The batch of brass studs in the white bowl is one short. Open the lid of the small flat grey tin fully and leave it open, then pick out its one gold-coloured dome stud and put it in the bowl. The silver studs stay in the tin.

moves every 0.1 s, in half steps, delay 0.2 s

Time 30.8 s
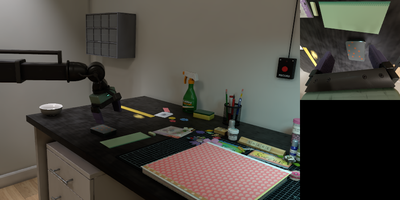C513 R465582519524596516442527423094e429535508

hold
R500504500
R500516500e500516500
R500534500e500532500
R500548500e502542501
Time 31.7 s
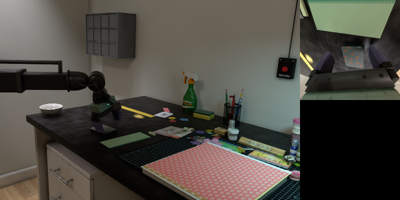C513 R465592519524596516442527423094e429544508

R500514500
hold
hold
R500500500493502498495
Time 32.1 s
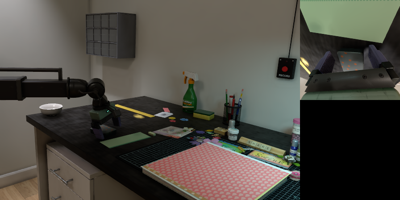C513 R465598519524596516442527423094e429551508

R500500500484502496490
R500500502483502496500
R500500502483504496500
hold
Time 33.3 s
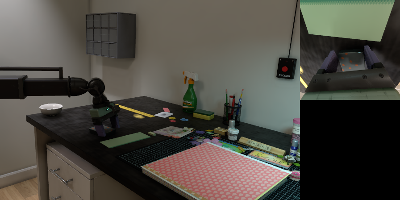C513 R465598519527596501441518421070e427551514

R500500500500500498500
R500496500494502491500
R500492500485504483500
R498488500482504480500
R498486500482504480500
R500490500
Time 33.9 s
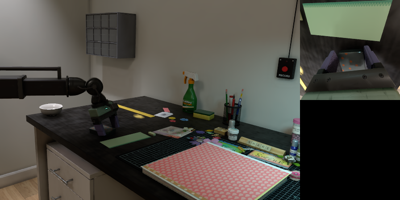C513 R465597519535593495441518421070e423551517

R500496500497500495500
R500498500
hold
hold
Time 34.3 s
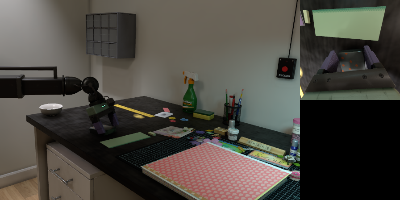C513 R465595519542590489441518421070e420551519

R500506500
R500514500e502514501
R500516500e500516502
R500508500498500500500
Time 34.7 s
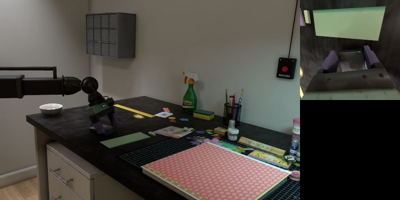C513 R465596520542590489441518421070e420552519

hold
hold
R502502500498500500510
R502502500498500500507
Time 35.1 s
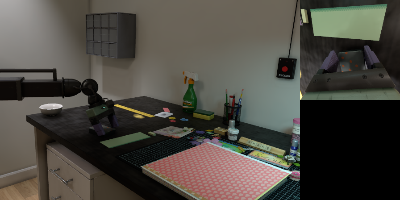C513 R465597520543590489441518421071e420554519

hold
hold
hold
hold
hold
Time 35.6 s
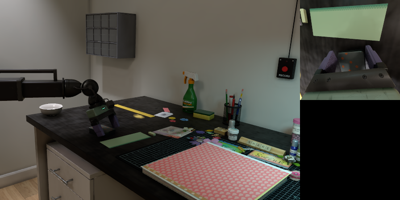C513 R465598520542590488441518421078e420554519

R498498500492500500500
R498494500482502501500
R499492502477502500500
R499488502475500498500
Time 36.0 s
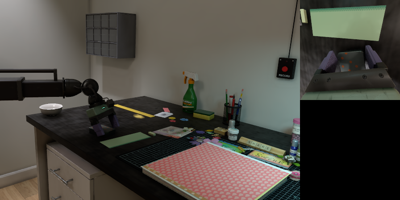C513 R465597519542589484441514420078e420554520

R499490502481500499500
R500496502
hold
R500500500500500500491
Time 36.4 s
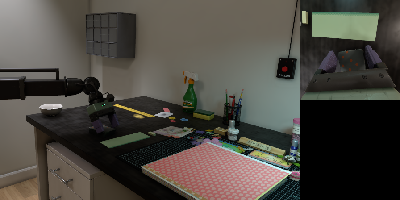C513 R465595520543585471441502420078e420554527

hold
hold
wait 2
R500498498491500504500
R498492499476500510500
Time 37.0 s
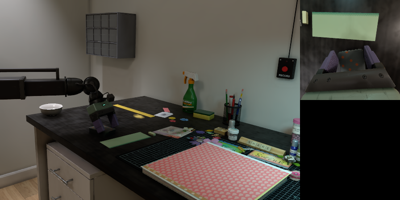C513 R465595520543585470441502420071e420554527

R500490500469500516500
R500490500470500520500
R500492498471502524500
R501492498473502525500
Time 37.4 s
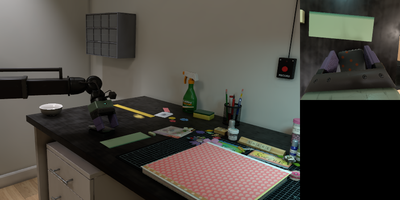C513 R464594520537583458441486420071e423554532

R504494499478504528500
R502494500483508531500
R501498498490510533500
R503498497494514534500
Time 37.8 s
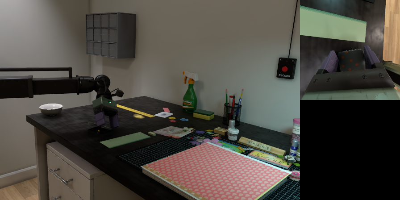C513 R464592520521579443445461426071e431554539

R503500495498516533500
R503500495503518530514
R501500496503514522500
hold
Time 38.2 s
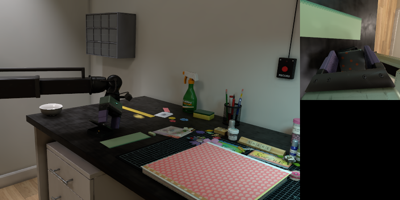C513 R464592519492578439451443434072e447554541

hold
hold
hold
hold
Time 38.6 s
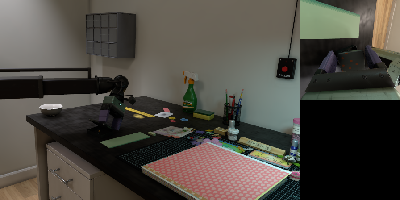C513 R464592519484578440452441435084e449554540

hold
R500498500
R500486500e500486500
R500470500e500468500
R500456500e500460502
R500448500e501458504
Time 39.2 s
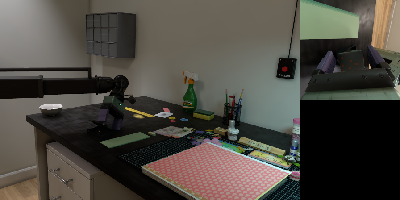C513 R464590519484578440452440436086e449551540

R500446500e501456504
R500450500e500458502
R500462500e499458496
R500480500e499476496
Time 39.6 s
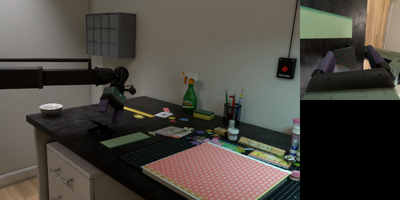C513 R464579519483577439452439436086e449540541

Re500494498
hold
R500500500
hold
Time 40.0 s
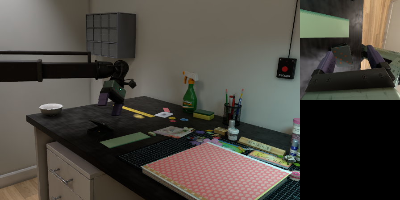C513 R464576519484578440452440436086e449537540

R500500500502500500491
R495512497511500495500
R490526494524500488481
R488530495531500486500
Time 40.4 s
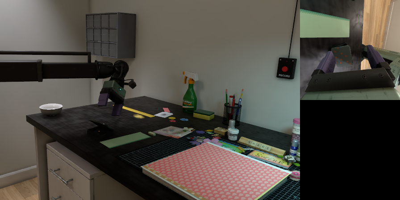C513 R464576519484579441452442435086e449537540

R488528495533500485472
R486524495533500483500
R486520493533500483488
R488516493533500485500
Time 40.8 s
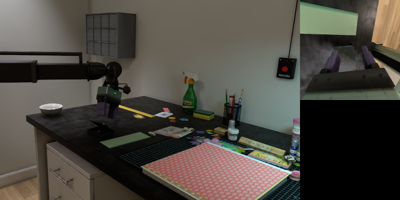C513 R461583518495593464446467423058e440538528

R488512495531500486490
R488508495531500486500
R486504495533500485491
R488500495533500483500
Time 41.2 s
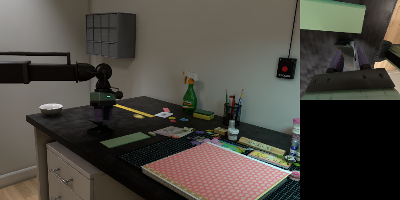C513 R459586516506599488443493418038e431538517

R488494495531500484490
R488492493531500486500
R486488495533500485491
R488484495533500485500
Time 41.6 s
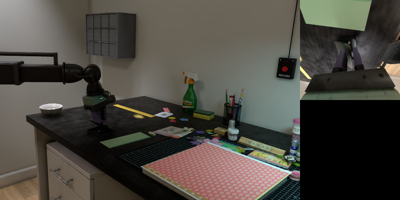C513 R456585515518598512444520420019e423537506

R488480493531500486490
R488476493531500486500
R486472495531500486500
R491480496520500491500
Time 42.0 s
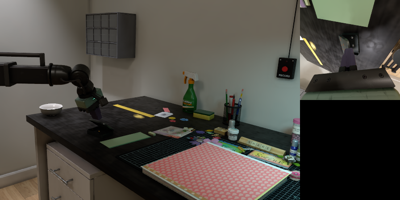C513 R454582514527590533447543427000e416537497

R498492499507500496500
hold
hold
hold
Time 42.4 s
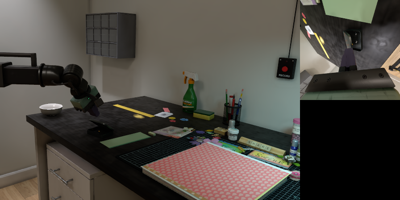C513 R452578514532584544450554433000e411537491

R500508500e500508500
R500524500e500524500
R500540500e500538500
R500548500e500544502
R500550500e500544502
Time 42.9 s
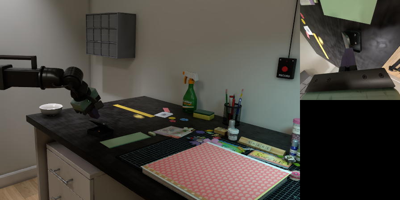C513 R452583513532584544450554433000e411542491

R500546500e500542500
R500536500e498538499
R500518500e498520499
hold
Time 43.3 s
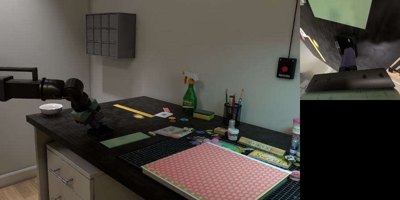C513 R452592514532584543450554432000e411550491

hold
R510510514491502506500
R517520527483502513500
R514524521477502516500
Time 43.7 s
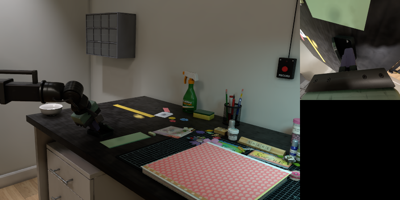C513 R452593514532585543449553432000e411552491

R506522507476500518513
R505512503485500512500
R506502507499500502523
R504496509505500497500
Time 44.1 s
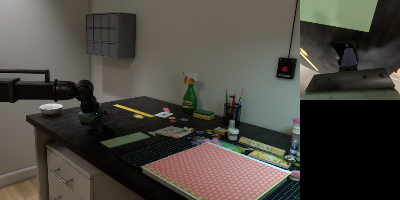C513 R455598518521594528443535425000e420552501

R506494507507500494531
R506494507507500494500
R506494507507500494512
R506494509505500497500
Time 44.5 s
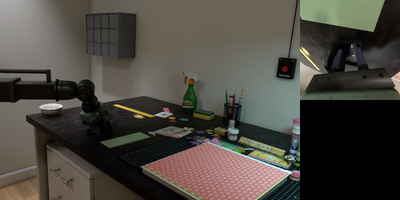C513 R456597519524592532445540427033e420552501

R506496509503500497510
R506498509
R506500509502500500510
R506500509
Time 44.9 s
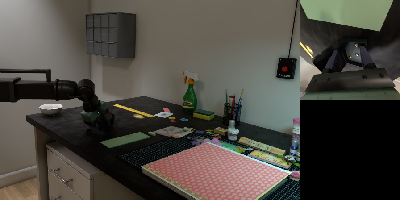C513 R458596521526590534446543428053e420552502

R506500509500500500507
R506500507
R505500505
hold
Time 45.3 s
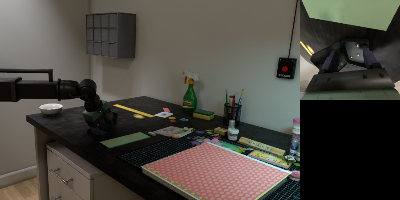C513 R459596523526590534445543428066e421552503

hold
R500500500502500500490
R500500500502500500490
R500500500500500500490
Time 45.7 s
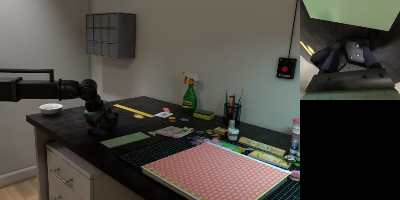C513 R459596523526590535445543428066e422552503

R500500500500500500490
hold
hold
hold
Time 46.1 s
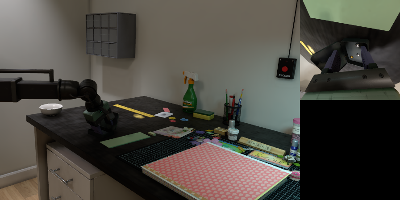C513 R459596523526590535446544428052e422552503

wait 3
R500496500500500500503
R500482500e500482502
R500466500e498466500
R500456500e498458500
R500456500e498456500
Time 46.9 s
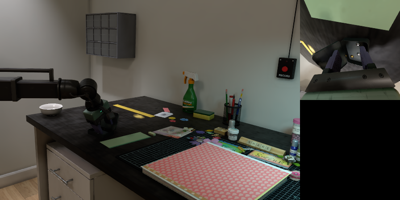C513 R459593523526590535446544428055e422548503

R500466500e500464502
R500482500e500482502
hold
hold
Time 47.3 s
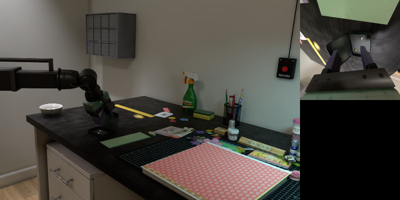C513 R459585523526590535446544428055e422542503

R496504501496486499495
R493506504491472498490
R491506504489468497500
R490504502489466497494
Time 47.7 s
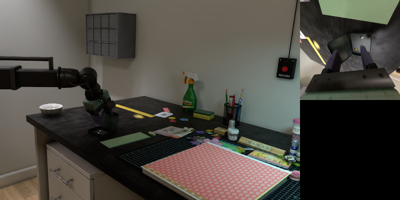C513 R459585524525590535449543425055e422541503

R490504502489466499500
R493506504489468499496
R493506504489468499500
R491506504489468499495
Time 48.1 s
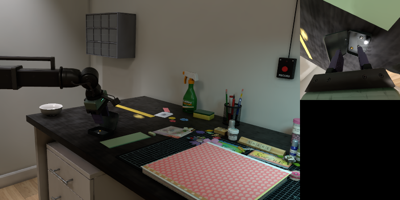C513 R457586524517593532474536410036e424541505

R490506502489468499500
R492504502491468498496
R492504502489468499500
R492506502489468497495
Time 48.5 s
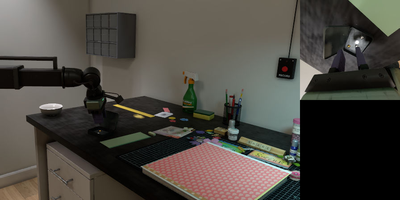C513 R455588525511595528498529404027e425541508

R492504502489468499500
R492504502489466499496
R493504504489466499500
R492504502489468499495
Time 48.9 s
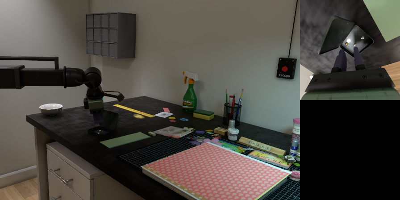C513 R453588525507597523520521404022e425541510

R492502502489468497500
R492502502489468497496
R492502502491468498500
R492504502489468499500
